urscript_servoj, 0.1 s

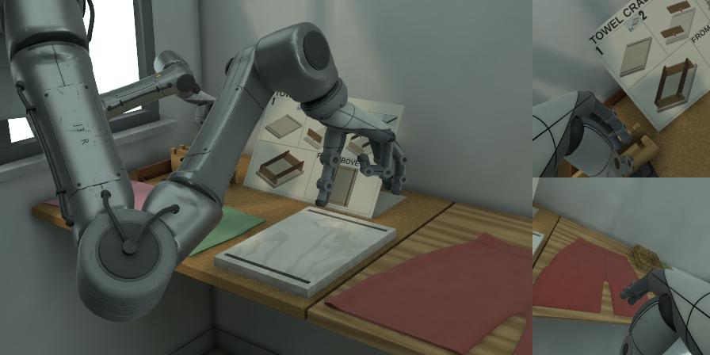R joints 0 45 1 141 35 -94 33, 472 -382 323, 0 0 -100, 100 0 0, 104, tips 9 -10 133, 26 112 135, 7 113 135, -11 44 72. L joints 5 31 7 98 18 -71 23, 564 544 156, -1 -1 -100, -92 -39 1, 15, tips 16 -35 134, 26 -66 135, 7 -67 135, -11 -43 71. Torso joints 921. Base. Camera -22 -1187 672, 38 87 -33, 91 -40 -2
servoj([-0.0039, 0.7832, 0.0117, 2.4641, 0.6079, -1.6338, 0.5770]) # right
rq_move(0) # right
set_thumb([0.009, -0.010, 0.133]) # right
set_index([0.026, 0.112, 0.135]) # right
set_middle([0.007, 0.113, 0.135]) # right
set_ring([-0.011, 0.044, 0.072]) # right
servoj([0.0865, 0.5412, 0.1181, 1.7135, 0.3068, -1.2443, 0.4059]) # left
rq_move(218) # left
set_thumb([0.016, -0.035, 0.134]) # left
set_index([0.026, -0.066, 0.135]) # left
set_middle([0.007, -0.067, 0.135]) # left
set_ring([-0.011, -0.043, 0.071]) # left
set_torso([0.921])
set_base([0.000, 0.000, 0.0000])

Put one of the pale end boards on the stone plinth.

servoj([-0.0033, 0.7836, 0.0112, 2.4641, 0.6078, -1.6347, 0.5774]) # right
servoj([0.1242, 0.5801, 0.1494, 1.5434, 0.3424, -1.1389, 0.3661]) # left
rq_move(214) # left
set_thumb([0.016, -0.034, 0.134]) # left
set_index([0.026, -0.067, 0.135]) # left
set_base([0.000, 0.000, -0.0003])
